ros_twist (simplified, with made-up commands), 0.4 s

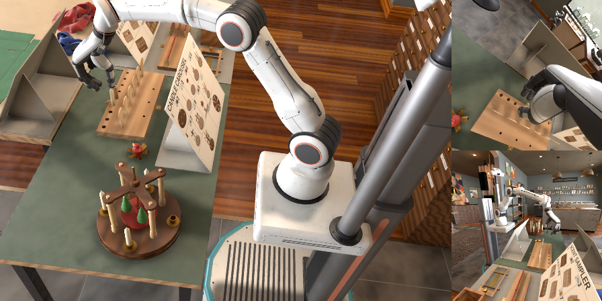R 731 -258 185, -26 -9 -96, 97 -4 -26, 28, tips 21 42 177, 34 91 178, 9 91 178, -14 57 94, -30 56 85. Base. Camera 286 770 1059, 1 -68 -74, -99 -10 9

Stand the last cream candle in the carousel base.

twist: {linear: {x: 0.011, y: -0.154, z: -0.149}, angular: {x: -0.02, y: -0.16, z: -0.48}}
gripper: {position: 0.028}
thumb: {thumb_x: 0.000, thumb_y: 0.000, thumb_z: 0.000}
index: {index_x: 0.000, index_y: 0.000, index_z: 0.000}
middle: {middle_x: 0.000, middle_y: 0.000, middle_z: 0.000}
ring: {ring_x: 0.000, ring_y: 0.000, ring_z: 0.000}
little: {little_x: 0.000, little_y: 0.000, little_z: 0.000}
cmd_vel: {linear: {x: 0.000, y: 0.000}, angular: {z: 0.000}}
